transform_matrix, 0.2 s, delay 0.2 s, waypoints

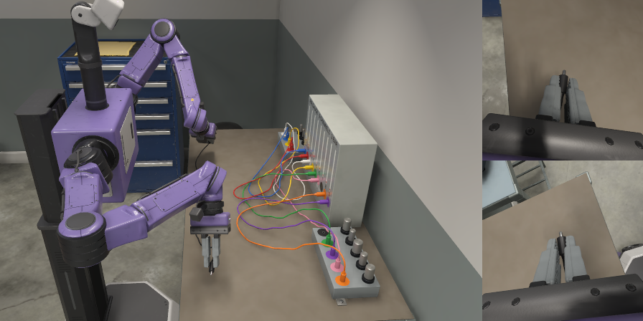R 384 -416 938, 0 -50 -87, -98 17 -10, 12. L 388 293 925, 24 64 -73, 95 -32 4, 12. Base. Camera 382 -1207 1684, 8 87 -50, 100 -8 2
right matrix: -0.198 -0.980 0.002 0.384 -0.850 0.171 -0.498 -0.416 0.488 -0.100 -0.867 0.938; gripper: 0.012
left matrix: 0.206 0.948 0.244 0.388 0.702 -0.317 0.638 0.293 0.682 0.040 -0.731 0.925; gripper: 0.012
base: 0.000 0.000 0.000

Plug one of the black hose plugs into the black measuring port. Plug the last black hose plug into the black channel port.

right matrix: -0.362 -0.928 0.085 0.455 -0.911 0.333 -0.242 -0.377 0.196 -0.165 -0.967 0.995; gripper: 0.000
left matrix: 0.336 0.847 0.411 0.435 0.673 -0.521 0.524 0.220 0.659 0.101 -0.746 0.957; gripper: 0.000
